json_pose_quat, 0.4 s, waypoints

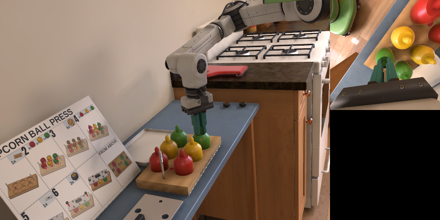R 699 44 95, 0 0 -100, 74 68 0, 13. Base. Camera 388 1077 598, 36 -86 -36, -93 -33 -14
{"arm": {"position": [0.699, 0.044, 0.095], "rotation": [0.001, 0.402, 0.916, 0.000], "gripper": 0.013}, "base": [0.000, 0.000, 0.000]}

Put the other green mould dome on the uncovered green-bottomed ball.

{"arm": {"position": [0.699, 0.044, 0.094], "rotation": [0.002, 0.402, 0.916, 0.000], "gripper": 0.028}}
